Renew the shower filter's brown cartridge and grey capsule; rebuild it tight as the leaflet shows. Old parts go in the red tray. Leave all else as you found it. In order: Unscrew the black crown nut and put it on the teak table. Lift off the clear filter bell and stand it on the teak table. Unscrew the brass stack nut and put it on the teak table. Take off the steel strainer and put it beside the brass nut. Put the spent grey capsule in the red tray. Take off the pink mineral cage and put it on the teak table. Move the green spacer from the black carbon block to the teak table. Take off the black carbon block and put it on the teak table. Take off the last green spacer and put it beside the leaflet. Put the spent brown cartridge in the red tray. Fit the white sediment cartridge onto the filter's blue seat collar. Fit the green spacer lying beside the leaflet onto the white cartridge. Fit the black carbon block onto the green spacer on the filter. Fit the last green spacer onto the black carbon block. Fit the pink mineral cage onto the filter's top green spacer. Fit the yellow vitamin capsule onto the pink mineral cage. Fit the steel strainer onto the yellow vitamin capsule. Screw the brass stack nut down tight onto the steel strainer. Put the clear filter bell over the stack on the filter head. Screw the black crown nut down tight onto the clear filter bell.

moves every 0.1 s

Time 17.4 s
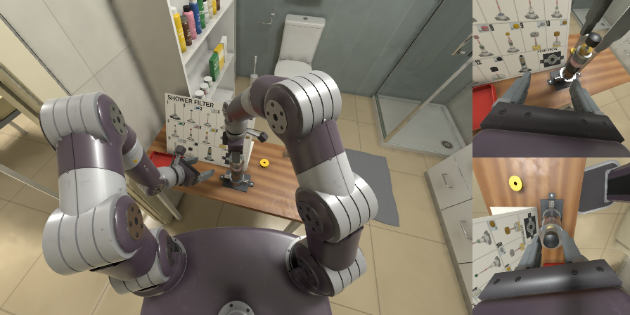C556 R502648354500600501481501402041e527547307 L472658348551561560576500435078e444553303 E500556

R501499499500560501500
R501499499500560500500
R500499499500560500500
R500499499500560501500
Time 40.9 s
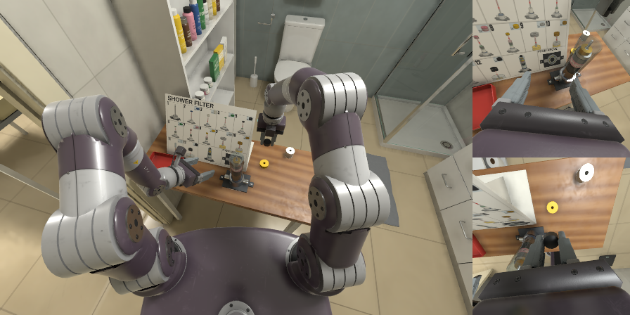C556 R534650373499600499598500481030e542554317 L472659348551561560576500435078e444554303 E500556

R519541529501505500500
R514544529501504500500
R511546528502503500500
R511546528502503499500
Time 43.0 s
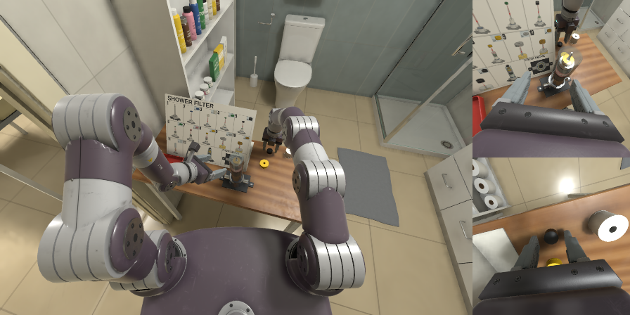C556 R545694398500600500594500467050e547598340 L486653347555562556571500430078e454549299 E500556

R501452488500522500500 L529488497500504499500
R502449483500534500500 L518492498501503499500
R502448481499539500500 L508496498
R502448480499540501500
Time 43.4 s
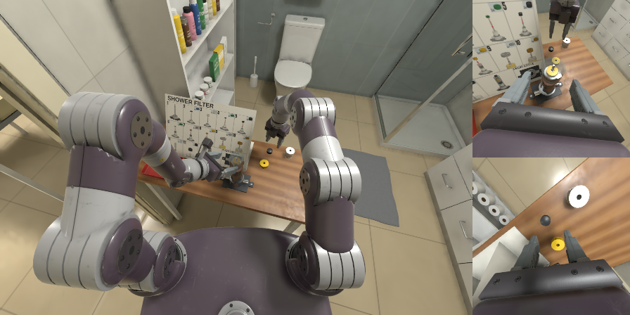C556 R546673392500600501572501431050e548577334 L495650347557561554569500427078e459547296 E500556

R502452481499537501500 L500499499
R502457482499533500500
R502468487499525500500
R501480492499516500500
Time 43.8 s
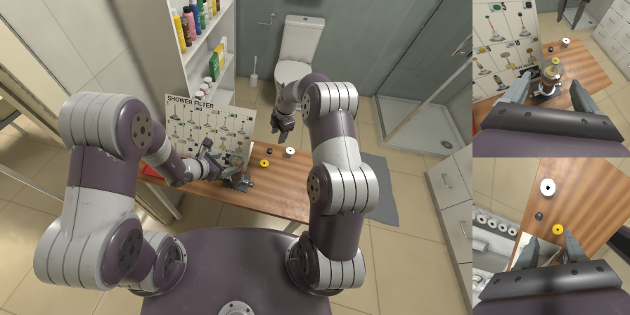C556 R547655385500600501532501405050e548563326 L495650347557561554569500427078e459547296 E500556

R501490496
R500496498499502500500
hold
hold
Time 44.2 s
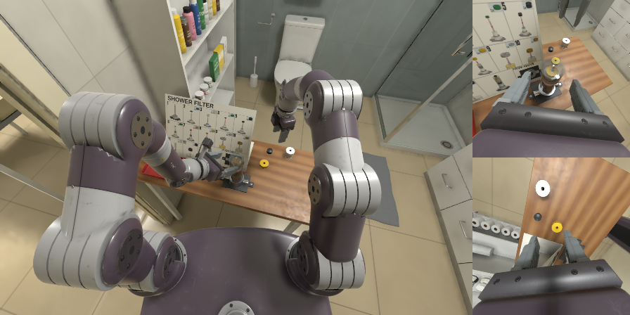C556 R547653384500600500526500403050e548561325 L495650347557561554569500427078e459547296 E500556

R500499499
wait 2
R499499500 L499499500
hold
L499500499
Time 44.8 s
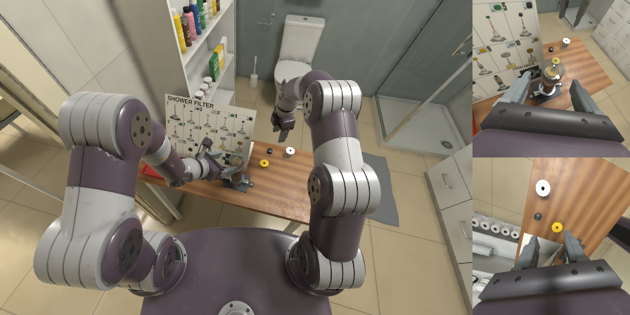C556 R547653384500600500526500403050e548562325 L494650347557561554569500427078e459547296 E500556

hold
hold
L502502501
L505506503
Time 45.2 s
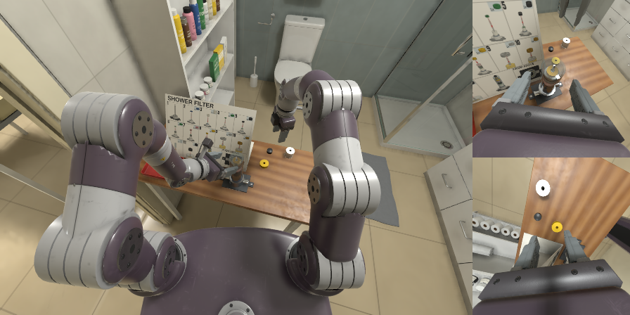C556 R547653384500600500526500403050e548562325 L495651348557561554568500427078e459548297 E500556

R500499499 L510512508
L514515512
L517514514
L517510513500500500500
